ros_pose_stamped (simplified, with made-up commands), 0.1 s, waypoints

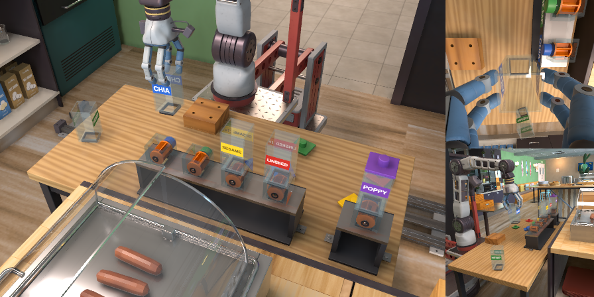R 775 62 273, 6 7 -100, 99 15 7, 51, tips 19 -33 146, 18 34 146, -18 34 146, -18 -33 146. Base. Camera 1538 699 865, -65 -40 -65, -52 86 -1
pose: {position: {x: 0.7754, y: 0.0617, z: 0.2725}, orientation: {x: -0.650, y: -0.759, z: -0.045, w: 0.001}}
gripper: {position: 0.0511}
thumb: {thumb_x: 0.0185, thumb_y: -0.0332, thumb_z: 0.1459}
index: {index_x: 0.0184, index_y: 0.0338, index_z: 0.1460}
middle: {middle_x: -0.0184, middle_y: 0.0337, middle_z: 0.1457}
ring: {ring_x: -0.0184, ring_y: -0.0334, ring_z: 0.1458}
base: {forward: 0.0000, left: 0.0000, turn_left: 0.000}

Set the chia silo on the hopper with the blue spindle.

pose: {position: {x: 0.8246, y: 0.0867, z: 0.2874}, orientation: {x: -0.637, y: -0.770, z: -0.030, w: 0.003}}
gripper: {position: 0.0363}
thumb: {thumb_x: 0.0185, thumb_y: -0.0022, thumb_z: 0.1348}
index: {index_x: 0.0184, index_y: -0.0103, index_z: 0.1269}
middle: {middle_x: -0.0184, middle_y: -0.0104, middle_z: 0.1272}
ring: {ring_x: -0.0184, ring_y: 0.0107, ring_z: 0.1267}
base: {forward: 0.0000, left: -0.0003, turn_left: 0.000}
